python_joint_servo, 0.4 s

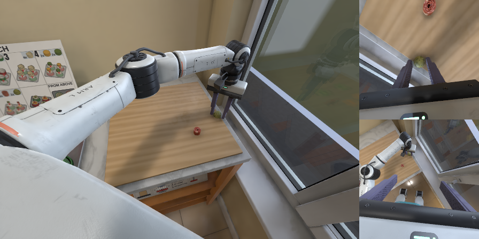R joints 155 11 -89 64 128 -116 63, 348 -51 536, 34 0 -94, 0 -100 0, 128. L joints 85 3 -87 43 -95 89 36, 602 60 28, 0 0 -100, 7 100 0, 41. Torso joints 316. Head 25 48. Camera 141 33 463, 61 28 -74, 42 -91 0
right.servo_j([2.702, 0.188, -1.553, 1.115, 2.242, -2.019, 1.094])
right.gripper.move(0.128)
left.servo_j([1.490, 0.049, -1.518, 0.745, -1.661, 1.548, 0.625])
left.gripper.move(0.041)
torso.move(0.316)
head.move(0.437, 0.838)

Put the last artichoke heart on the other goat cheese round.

left.servo_j([1.486, 0.047, -1.520, 0.742, -1.662, 1.544, 0.623])
left.gripper.move(0.035)
head.move(0.435, 0.839)
